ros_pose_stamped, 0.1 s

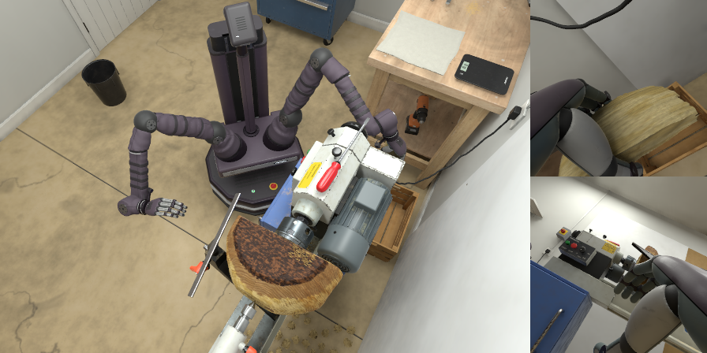R 463 -389 722, 42 84 -34, 17 30 94, 74, tips 15 -2 140, 21 86 141, 4 87 140, -13 87 136, -28 90 121. L 415 557 659, -9 -10 -99, -67 -73 14, 46, tips 15 -2 141, 21 -69 140, 4 -57 138, -13 -61 135, -27 -71 120. Camera 1102 -147 2053, -47 9 -88, 24 97 -3
right_pose: {position: {x: 0.4631, y: -0.3894, z: 0.7224}, orientation: {x: 0.195, y: 0.795, z: 0.560, w: 0.124}}
right_gripper: {position: 0.0741}
right_thumb: {thumb_x: 0.0146, thumb_y: -0.0024, thumb_z: 0.1395}
right_index: {index_x: 0.0209, index_y: 0.0864, index_z: 0.1407}
right_middle: {middle_x: 0.0041, middle_y: 0.0871, middle_z: 0.1404}
right_ring: {ring_x: -0.0125, ring_y: 0.0871, ring_z: 0.1363}
right_little: {little_x: -0.0277, little_y: 0.0897, little_z: 0.1211}
left_pose: {position: {x: 0.4153, y: 0.5568, z: 0.6587}, orientation: {x: 0.931, y: -0.359, z: -0.026, w: 0.064}}
left_gripper: {position: 0.0465}
left_thumb: {thumb_x: 0.0153, thumb_y: -0.0018, thumb_z: 0.1411}
left_index: {index_x: 0.0212, index_y: -0.0695, index_z: 0.1403}
left_middle: {middle_x: 0.0041, middle_y: -0.0571, middle_z: 0.1376}
left_ring: {ring_x: -0.0125, ring_y: -0.0611, ring_z: 0.1351}
left_little: {little_x: -0.0274, little_y: -0.0707, little_z: 0.1205}

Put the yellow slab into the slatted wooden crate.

right_pose: {position: {x: 0.4634, y: -0.3893, z: 0.6972}, orientation: {x: 0.196, y: 0.795, z: 0.560, w: 0.125}}
right_gripper: {position: 0.0744}
right_thumb: {thumb_x: 0.0147, thumb_y: -0.0026, thumb_z: 0.1395}
right_index: {index_x: 0.0208, index_y: 0.0865, index_z: 0.1407}
right_middle: {middle_x: 0.0041, middle_y: 0.0874, middle_z: 0.1404}
right_ring: {ring_x: -0.0125, ring_y: 0.0873, ring_z: 0.1364}
right_little: {little_x: -0.0277, little_y: 0.0895, little_z: 0.1209}
left_pose: {position: {x: 0.4160, y: 0.5567, z: 0.6342}, orientation: {x: 0.931, y: -0.359, z: -0.026, w: 0.064}}
left_gripper: {position: 0.0312}
left_thumb: {thumb_x: 0.0158, thumb_y: -0.0173, thumb_z: 0.1415}
left_index: {index_x: 0.0206, index_y: -0.0577, index_z: 0.1383}
left_middle: {middle_x: 0.0042, middle_y: -0.0572, middle_z: 0.1376}
left_ring: {ring_x: -0.0125, ring_y: -0.0612, ring_z: 0.1351}
left_little: {little_x: -0.0271, little_y: -0.0676, little_z: 0.1203}
